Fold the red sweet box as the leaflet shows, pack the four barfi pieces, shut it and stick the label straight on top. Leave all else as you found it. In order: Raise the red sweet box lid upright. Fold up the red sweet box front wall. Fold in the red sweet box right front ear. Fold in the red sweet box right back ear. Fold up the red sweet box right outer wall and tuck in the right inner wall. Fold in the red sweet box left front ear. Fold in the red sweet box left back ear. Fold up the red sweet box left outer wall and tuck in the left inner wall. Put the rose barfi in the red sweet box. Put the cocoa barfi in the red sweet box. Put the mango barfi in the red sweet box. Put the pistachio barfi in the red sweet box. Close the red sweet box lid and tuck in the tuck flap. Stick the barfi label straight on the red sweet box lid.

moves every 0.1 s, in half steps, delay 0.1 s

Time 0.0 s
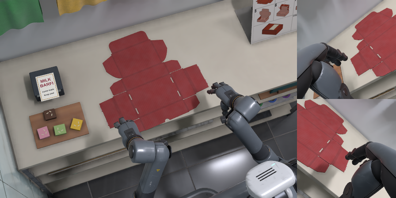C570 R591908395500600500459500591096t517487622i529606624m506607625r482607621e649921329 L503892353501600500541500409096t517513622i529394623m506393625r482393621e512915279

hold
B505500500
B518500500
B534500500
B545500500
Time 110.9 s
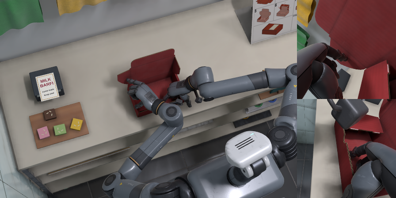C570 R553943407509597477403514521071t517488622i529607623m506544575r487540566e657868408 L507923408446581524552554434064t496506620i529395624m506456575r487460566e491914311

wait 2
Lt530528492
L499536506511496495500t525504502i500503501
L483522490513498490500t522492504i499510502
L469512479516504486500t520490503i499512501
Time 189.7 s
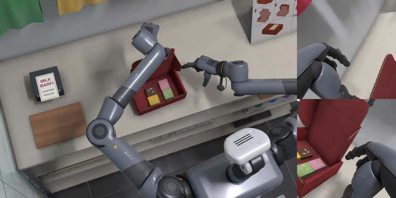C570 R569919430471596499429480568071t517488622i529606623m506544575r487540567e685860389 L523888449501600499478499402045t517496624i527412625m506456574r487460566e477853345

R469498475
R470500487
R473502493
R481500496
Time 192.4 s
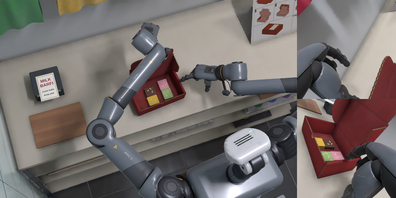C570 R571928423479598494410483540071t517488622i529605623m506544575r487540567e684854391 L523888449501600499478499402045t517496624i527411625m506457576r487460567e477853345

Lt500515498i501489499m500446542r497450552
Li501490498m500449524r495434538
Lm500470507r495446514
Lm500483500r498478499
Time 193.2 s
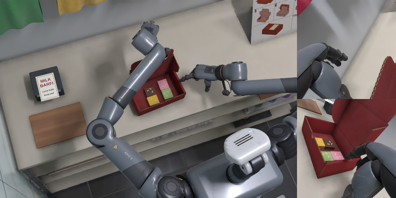C570 R571928423479598494410483540071t517488622i529605623m506544575r487540567e684854391 L523888449501600499478499402096t517513622i529394624m506394625r482394621e477853345

R494524501 L511504489500488500500
R500526500500498500500 L511506477500482500500
R504522498 L513506458500476500500
R506516497i500498501 L520510433504470500500
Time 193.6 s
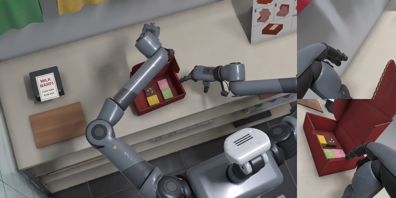C570 R571932424479598494409483538071t517488622i529607623m506544575r487540567e682857393 L525889446501600499486499401096t516513622i529394624m506393625r482393621e476853344

R504514498 L526520416508468501500
Ri499494502 L526532416508468501500t501501500
Ri499492503 L525542421508468501500t502501500e483520472
Ri499492503 L524552427506468501500e490522481
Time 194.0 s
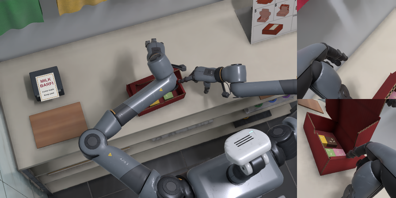C570 R571932423478597494409481538073t517488622i529610622m506544575r487540567e683857392 L530892430500600505510505401096t516512622i529394624m506393625r482393621e470856336

Ri499491503 L522560431506468501500e497530490
Ri499491503 L519570437506470501500t502502500e504540498
Ri499490503 L516580446506472503500e506548499
L513580456509474505500t502500500e511550505
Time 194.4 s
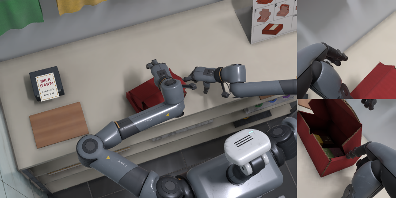C570 R571932423477597494409481538072t517488622i529609622m506544575r487540567e683858392 L534904414497599510533511406096t517514621i529394624m506393625r482393621e469862332

Ri499489503 L510580465509478505500e515548506
Ri499489503 L505578471507482505500e515546504
R504512502i499487503 L500570480507484505500t501499501e512542501
Ri498485504 L495562491504486504500e512536501
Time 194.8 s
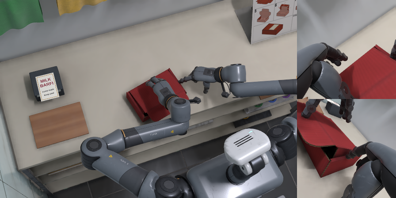C570 R571932423477597494409481538072t517488622i529608622m506544575r487540567e683858392 L536920406492598516548518414096t518513622i529394624m506393625r482393621e471872333

R504508504i498484504 L495550493500488502500t499500500e510526501
R507494509i498483504 L505520477e506514499
R505482522 L516488462498498500500t498501500e500504498
R494478553499494490500i499495502 L513448470e496490500
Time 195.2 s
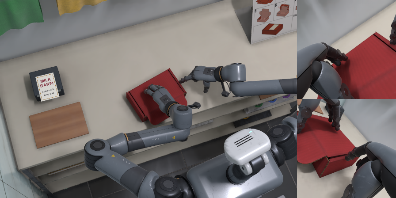C570 R571931424478597494409482538067t517488622i528599625m506544575r487540567e683856392 L536929402489598516555519419096t518513622i529394624m506393625r482393621e473878333

R481478581500488486500i501510498 L505422487498498498500e495474507
R466486589500486486500i501513497 L494438503489496493500t499500500
R455498580498488486500 L488464514482494488500
R443510559499488488500e421518550 L486474518480492484500
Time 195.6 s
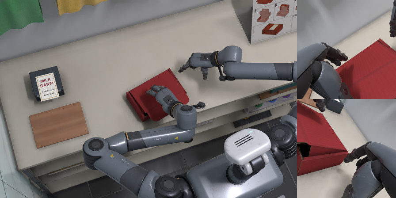C570 R568928439486599492406489532068t517487622i528600625m506544575r487540567e673851400 L537916398491599513557515419096t517513622i529394624m506393625r482393621e472874334

R432520534501486488500e417520544 L486476516478490482500
R424522505501486488500i500501500 L488476514478490482500t500499500
R421518481501488488500 L489478511480492486500
R422508467501488488500 L495484507489496491500
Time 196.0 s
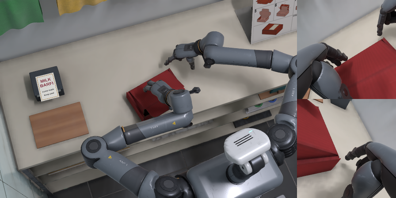C570 R556931447495599490403498523070t517487622i529605624m506544575r487540567e655856410 L535912401502600498562497422096t516513622i529394624m506393625r482393621e472873334

R431504464501488490500 Lt501500500
R459500477501494494500
R489500491
hold
